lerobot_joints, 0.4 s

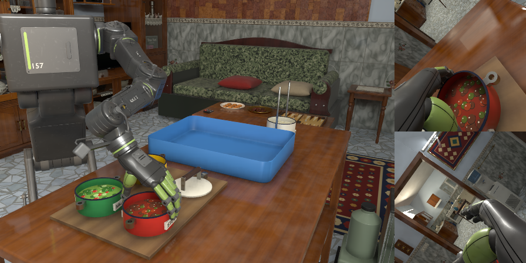R joints 19 16 18 125 75 -62 64, 466 -177 385, 19 97 14, 98 -20 7, 96, tips 15 -12 123, 21 106 124, 4 106 125, -13 107 122, -28 104 102. L joints 69 9 -76 51 31 -85 82, 648 139 45, -8 6 -100, -76 -64 2, 96, tips 15 10 122, 21 -115 117, 4 -112 123, -13 -108 121, -28 -105 101. Torso joints 426. Base. Camera 1311 -52 459, -86 41 -32, 42 91 2
{"right_j1.pos": 18.6, "right_j2.pos": 16.1, "right_j3.pos": 17.5, "right_j4.pos": 125.5, "right_j5.pos": 75.4, "right_j6.pos": -61.7, "right_j7.pos": 63.6, "right_grip.pos": 100, "right_thumb_x.pos": 14.9, "right_thumb_y.pos": -12.0, "right_thumb_z.pos": 123.1, "right_index_x.pos": 21.1, "right_index_y.pos": 105.6, "right_index_z.pos": 124.2, "right_middle_x.pos": 3.9, "right_middle_y.pos": 106.3, "right_middle_z.pos": 125.3, "right_ring_x.pos": -12.5, "right_ring_y.pos": 106.7, "right_ring_z.pos": 121.6, "right_little_x.pos": -28.1, "right_little_y.pos": 104.4, "right_little_z.pos": 102.2, "left_j1.pos": 69.3, "left_j2.pos": 8.5, "left_j3.pos": -75.8, "left_j4.pos": 50.5, "left_j5.pos": 30.9, "left_j6.pos": -84.9, "left_j7.pos": 81.9, "left_grip.pos": 100, "left_thumb_x.pos": 15.3, "left_thumb_y.pos": 10.0, "left_thumb_z.pos": 122.2, "left_index_x.pos": 21.3, "left_index_y.pos": -114.9, "left_index_z.pos": 117.4, "left_middle_x.pos": 3.5, "left_middle_y.pos": -112.0, "left_middle_z.pos": 122.9, "left_ring_x.pos": -12.6, "left_ring_y.pos": -108.4, "left_ring_z.pos": 120.5, "left_little_x.pos": -27.8, "left_little_y.pos": -105.4, "left_little_z.pos": 101.3, "t1.pos": 425.5, "forward.pos": 0.0, "left.pos": 0.0, "turn_left.pos": 0.0}

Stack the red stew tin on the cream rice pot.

{"right_j1.pos": 18.5, "right_j2.pos": 16.2, "right_j3.pos": 17.6, "right_j4.pos": 125.7, "right_j5.pos": 75.5, "right_j6.pos": -61.8, "right_j7.pos": 63.7, "right_grip.pos": 100, "right_thumb_x.pos": 14.9, "right_thumb_y.pos": -12.0, "right_thumb_z.pos": 123.1, "right_index_x.pos": 21.1, "right_index_y.pos": 105.6, "right_index_z.pos": 124.2, "right_middle_x.pos": 3.9, "right_middle_y.pos": 106.3, "right_middle_z.pos": 125.3, "right_ring_x.pos": -12.6, "right_ring_y.pos": 106.7, "right_ring_z.pos": 121.6, "right_little_x.pos": -28.1, "right_little_y.pos": 104.3, "right_little_z.pos": 102.2, "left_j1.pos": 70.1, "left_j2.pos": 10.6, "left_j3.pos": -75.1, "left_j4.pos": 54.6, "left_j5.pos": 31.2, "left_j6.pos": -87.6, "left_j7.pos": 81.9, "left_grip.pos": 98, "left_thumb_x.pos": 15.7, "left_thumb_y.pos": -19.9, "left_thumb_z.pos": 124.4, "left_index_x.pos": 20.0, "left_index_y.pos": -95.5, "left_index_z.pos": 124.2, "left_middle_x.pos": 4.4, "left_middle_y.pos": -91.5, "left_middle_z.pos": 126.0, "left_ring_x.pos": -12.6, "left_ring_y.pos": -104.2, "left_ring_z.pos": 121.6, "left_little_x.pos": -27.8, "left_little_y.pos": -105.7, "left_little_z.pos": 101.1, "t1.pos": 425.5, "forward.pos": 0.0, "left.pos": -0.1, "turn_left.pos": 0.0}
